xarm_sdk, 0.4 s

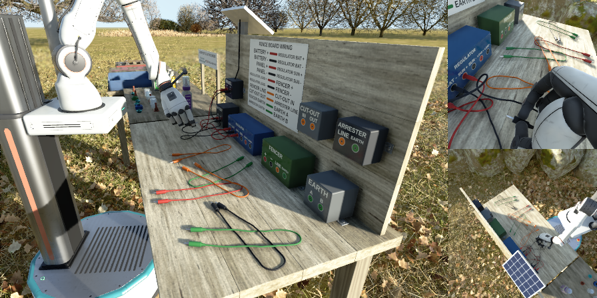R 488 103 75, 37 18 -91, 26 -96 -9, 0, tips 24 53 155, 28 78 157, 9 64 89, -14 61 79, -31 60 72. Base. Camera 548 -1085 495, 7 91 -42, 100 -7 0
arm.set_servo_cartesian([488.4, 102.9, 75.1, -174.5, -23.9, 13.0])
arm.set_gripper_position(0)
arm.move_thumb(24.3, 52.8, 154.8)
arm.move_index(27.6, 77.6, 157.1)
arm.move_middle(9.3, 63.8, 88.5)
arm.move_ring(-14.0, 61.2, 79.0)
arm.move_little(-31.3, 59.8, 71.7)
base.move(0.0, 0.0, 0.0)

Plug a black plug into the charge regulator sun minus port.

arm.set_servo_cartesian([558.6, 37.4, 60.2, -170.9, -23.7, 10.1])
arm.move_thumb(28.3, 77.8, 140.8)
arm.move_index(31.6, 53.6, 141.1)
arm.move_middle(9.3, 63.8, 88.6)
arm.move_ring(-14.6, 61.7, 79.0)
arm.move_little(-30.6, 59.9, 72.0)
base.move(-0.2, -0.1, 0.0)
